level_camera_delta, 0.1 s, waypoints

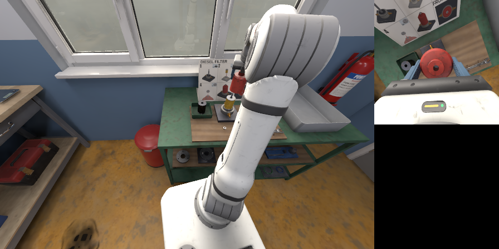R 289 348 637, 11 94 31, 95 -1 -32, 76. Camera 640, 0 76 65, 100 0 0

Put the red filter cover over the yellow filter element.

R490511507500498501490
